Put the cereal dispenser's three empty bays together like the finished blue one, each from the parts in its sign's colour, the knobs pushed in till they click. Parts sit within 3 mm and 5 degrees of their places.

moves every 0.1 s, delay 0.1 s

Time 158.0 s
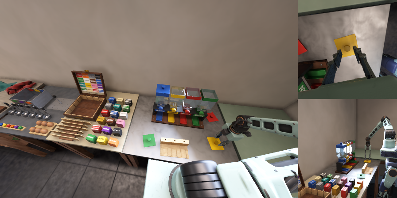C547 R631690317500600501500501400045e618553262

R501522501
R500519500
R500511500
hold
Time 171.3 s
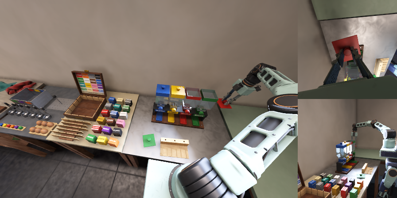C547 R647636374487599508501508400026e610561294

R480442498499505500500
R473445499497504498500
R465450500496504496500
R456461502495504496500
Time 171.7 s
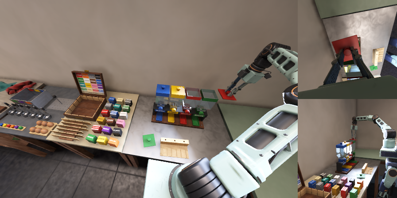C547 R637614374489599507495506400026e606549291

R448473504496503496500
R442486506497503497500
R439494507498503498500
R438500506499502499500e478479502
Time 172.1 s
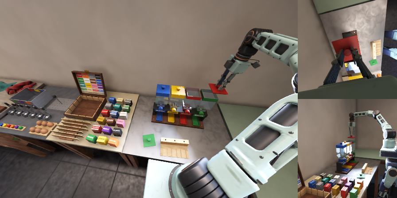C547 R613604376496600502489501401026e597535290

R439502506499502499500
R441502506500503498500
R448501505500503498500
R466506503500502499500
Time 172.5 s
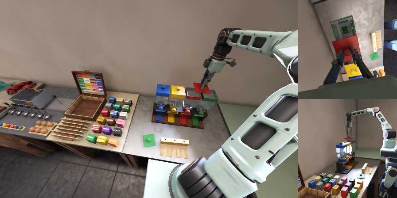C547 R585605379500600501485501401026e585525291

R483512502500501499500
R495515500
R499513500
R500508500
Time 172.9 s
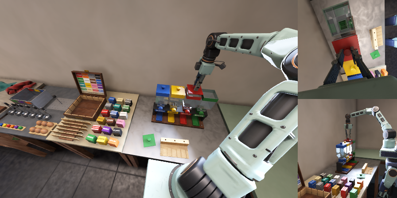C547 R580611379501600501484501401026e584525293

hold
R501500500
hold
hold
hold
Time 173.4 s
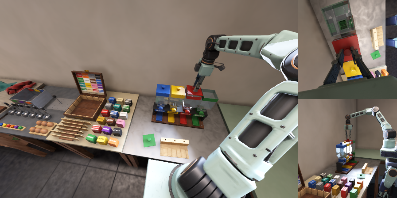C547 R580611380501600501484501401026e584525293

hold
R500502500500500501500
R500504500
R500504500
R500504500
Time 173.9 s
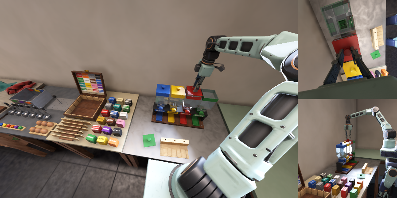C547 R580612380500600501484501401026e585526293

R500504500
R500504500
R500504500
R500504499
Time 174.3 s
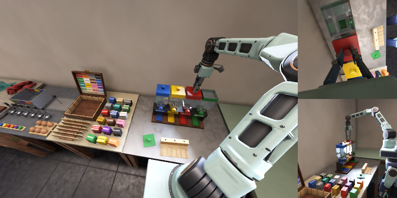C547 R580614380500600501484501401026e585526293

hold
R500501500
hold
R500500500
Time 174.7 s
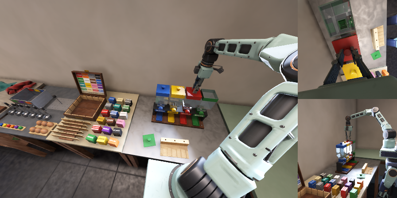C547 R580615380500600501484501401026e585527293

R500500500500500500512
hold
hold
hold
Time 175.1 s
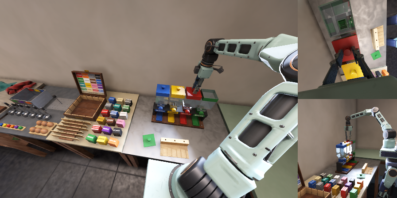C547 R580615380500600501484501401038e585527293

hold
hold
R500487500
R498475499500500500508
R490473493501499498500
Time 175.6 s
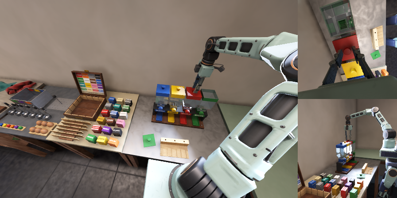C547 R580610379500600501484501401039e584525292

R480481485501499496500
R467491474500498495500
R457501466499497494500
R454512463498496495500
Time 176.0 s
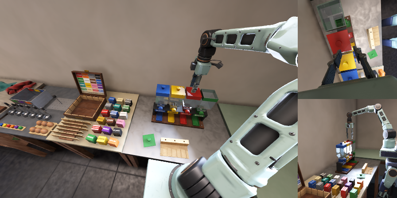C547 R569605371506600502487503401046e578518286

R455521463497497496500
R459529467497497498500
R460534471497497499500
R461538474498497500500
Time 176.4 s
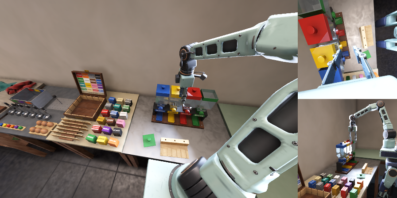C547 R547617354512599499492500400046e566510281

R462541476499496500500
R463543477500496501500
R464544479500496502500
R464545479500496502500
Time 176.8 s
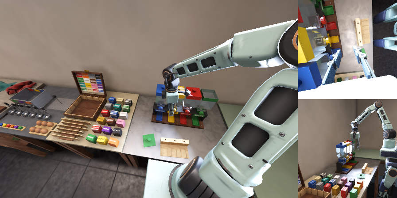C547 R530636344512599499498499400046e563512290

R464546479501496503500
R464545479501495504500
R464545478501495504500
R465545478501495505500
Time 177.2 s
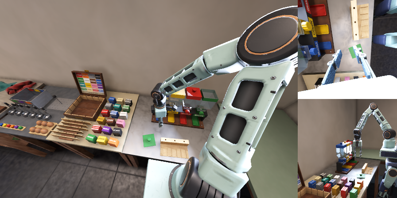C547 R516654336508600500505499400046e559517301

R466545478500495505500
R469546480500495505500
R474546483500496505500
R483538488
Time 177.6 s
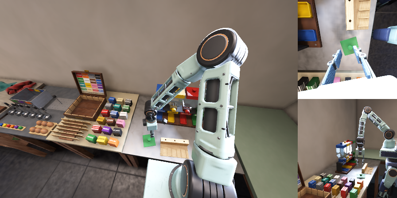C547 R501678325501600500513500401046e543531320

R493528495500499502500
R498520499
R500515500
R500508500
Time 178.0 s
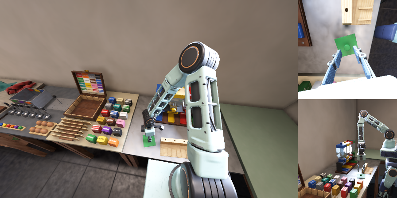C547 R499688324499600499514500401046e537539326

hold
hold
hold
hold
R500509501
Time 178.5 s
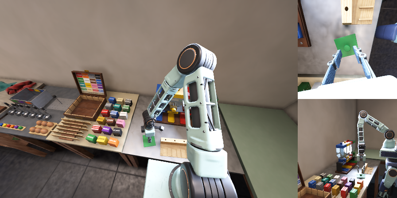C547 R499688324499600500514500401046e537539326

R501519501501499499500
R501521501
R500518501
R500511500
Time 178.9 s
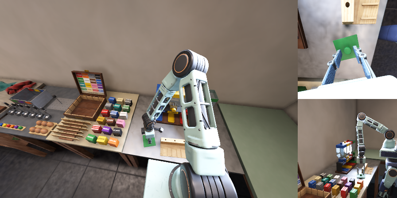C547 R499696324500600500515500401046e534545330

hold
hold
R500499500500500500474
hold
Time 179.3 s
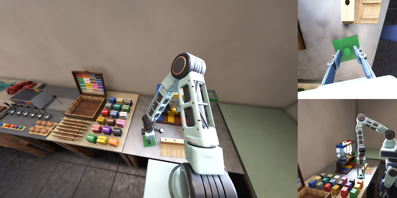C547 R499698324500600500515500401046e534547331

hold
hold
hold
hold
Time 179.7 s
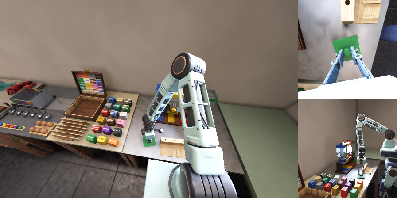C547 R499698324500600500515500401026e534547331

R500500500500500500493
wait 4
R502484501
R505466502501501499500
R516454505501502496500
R528451509500502493500e524459468
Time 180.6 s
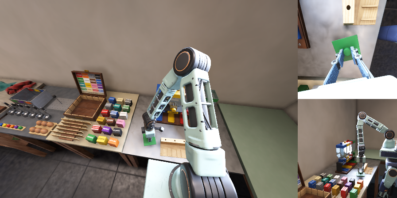C547 R500690325501600501514501401026e535540327

R536451512500503492500e532464467
R541454513500504492500e530469465
R544455514499504492500
R545456514498504492500
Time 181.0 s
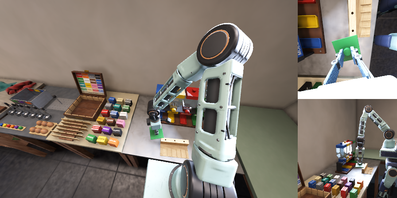C547 R517666331513599502509501400026e549520307

R544457514497504493500
R544456514497504495500
R544455513497503497500
R545455513496503497500
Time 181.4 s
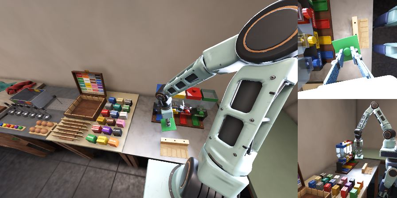C547 R536647337521598498503497400026e557511290

R545456514496504498500
R545456515496504500500
R546456515496503501500
R545459515497503502500
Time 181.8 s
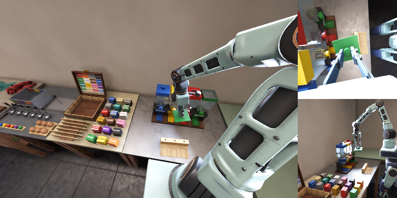C547 R556627343521597491498492400026e560507279

R547460517499504502500
R548463518500503503500
R549466521501503505500
R551470525503503506500
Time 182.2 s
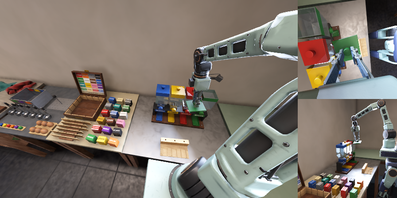C547 R573612349516598489494490401026e564507276

R551478531505504506500
R549486535506504506500
R545497540506505505500
R538507541506505504500e535533525
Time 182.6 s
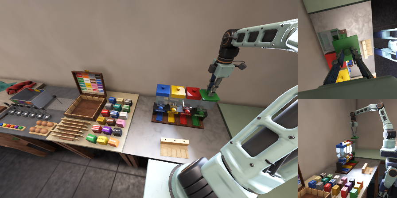C547 R595601362506600495489495401026e577514281

R524515530504503502500e527528518
R512518516503502501500
R503516507
R501514502
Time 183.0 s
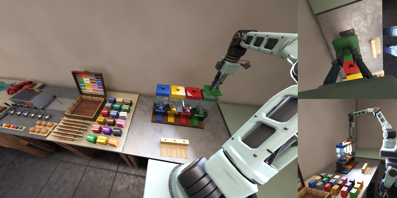C548 R607607374500600500484500401026e588526289

R500510500
hold
hold
hold
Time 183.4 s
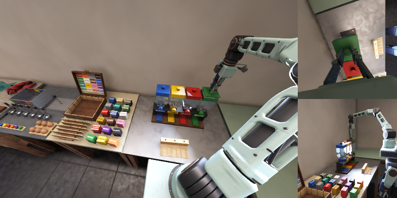C547 R607611375501600501484501401026e589527289

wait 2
R500502500
R501504501500500499500
R501505501
R500504500
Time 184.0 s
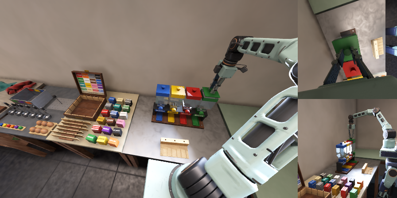C547 R607612375501600501484501401026e589527290

R500504500
R500505500
R500505500
R500504500
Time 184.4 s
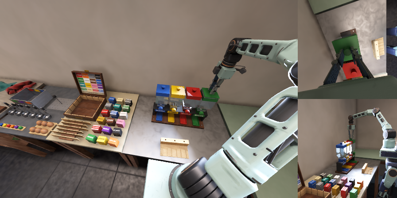C547 R607614375502600501484501401026e590528290

hold
R500501500
hold
hold
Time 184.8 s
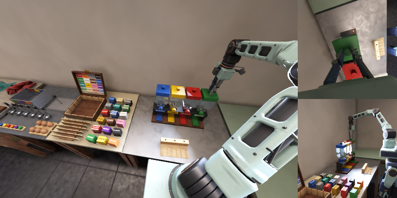C547 R607615375502600501484501401026e590528290

R500500500500499500512
hold
R501500500500500500500
hold
hold
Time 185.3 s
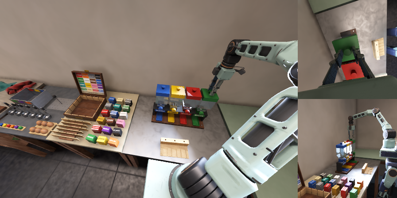C547 R607615375502600501485501401038e590528290

hold
R499487499
R500475498500500500540
R501474493503500502540
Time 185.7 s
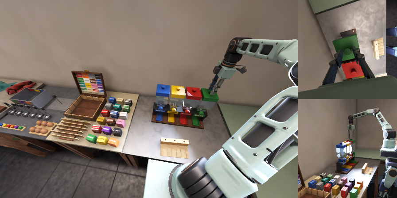C548 R607611375502600501485501401038e589528290

R501482486506499503540e504489473
R503490477504498502540e506489468
R501495470501498500540e500487470
R494499463498500498529
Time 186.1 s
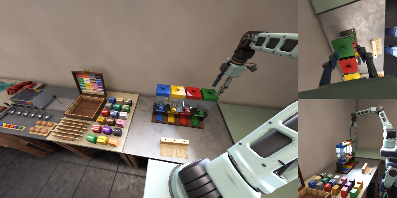C547 R608604367499600507486507401078e590523280

R489500457495502498500
R488498460495502499500e489486475
R491499470e495492478
R496500484e498496489
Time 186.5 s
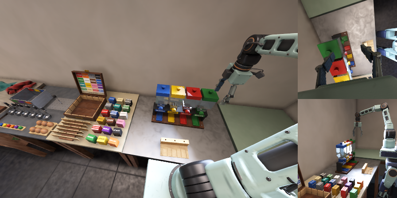C547 R604604351502600502485502401100e585515267

Re500500498
hold
hold
R500499500499500500500
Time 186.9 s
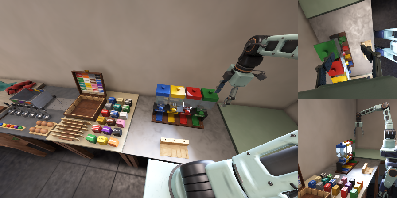C547 R603604348502600501485502401100e584514263

hold
hold
hold
hold
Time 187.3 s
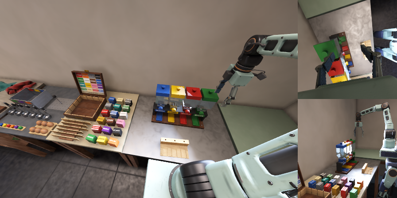C547 R603604348502600501485501401100e584514264

hold
hold
hold
hold
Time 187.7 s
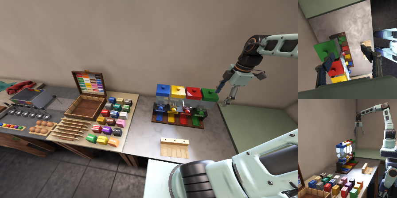C547 R603604348502600501485501401100e584514264

hold
hold
hold
hold
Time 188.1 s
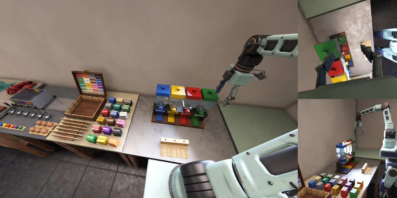C547 R603604348502600501485501401100e584514264

done
